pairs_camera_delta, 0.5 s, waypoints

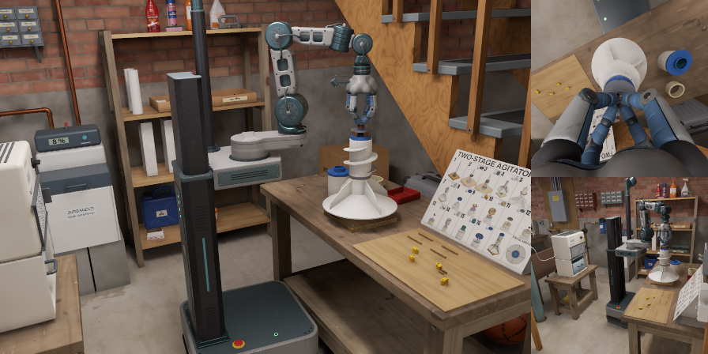R 345 -210 1648, 4 95 31, 71 -25 66, 12, tips 0 -15 158, 15 0 158, 0 15 158, -17 0 157. Base. Camera 712, -5 -95 -31

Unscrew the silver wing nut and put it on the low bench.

position x=+0 y=-22 z=-8 rotation rx=-0.2 ry=-3.1 rz=-1.1 grip=-12 thumb thumb_x=+0 thumb_y=+13 thumb_z=-6 index index_x=-19 index_y=+0 index_z=-11 middle middle_x=+0 middle_y=-20 middle_z=-11 ring ring_x=+18 ring_y=+0 ring_z=-10 | base forward=+0 left=+0 turn_left=+0.0
